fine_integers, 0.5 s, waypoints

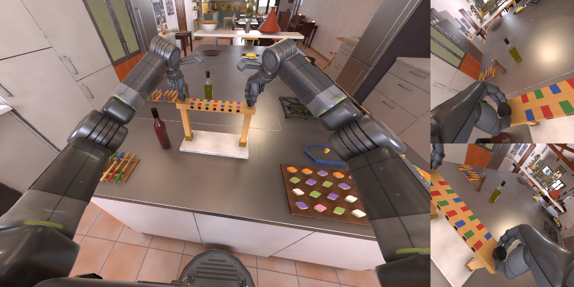R 654 -114 295, -1 0 -100, 98 19 -1, 25, tips 14 27 124, 24 67 125, 6 67 125, -10 40 62, -21 39 56. L 681 196 294, 0 0 -100, -98 -19 0, 26, tips 16 -26 124, 24 -67 125, 6 -68 125, -10 -40 61, -21 -40 56. Base. Head 4 45. Camera 76 5 606, 70 4 -71, 6 -100 0
65420,-11352,29479,-19932,-24231,107,2504,1419,2694,12378,2382,6704,12473,571,6691,12483,-978,4005,6228,-2093,3940,5623,68109,19596,29352,-24232,19994,77,2599,1621,-2631,12414,2418,-6689,12535,637,-6772,12472,-966,-4004,6119,-2087,-3951,5577,0,0,0,626,7858

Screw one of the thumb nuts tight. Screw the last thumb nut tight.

65539,-11131,29479,-28574,-13005,80,2693,1411,2574,12386,2391,6786,12478,578,6780,12505,-976,4004,6236,-2123,3958,5604,68211,19753,29364,-13037,28585,-84,2795,1607,-2529,12415,2377,-6769,12519,642,-6863,12463,-960,-3993,6173,-2110,-3955,5552,0,-9,-1,600,7858
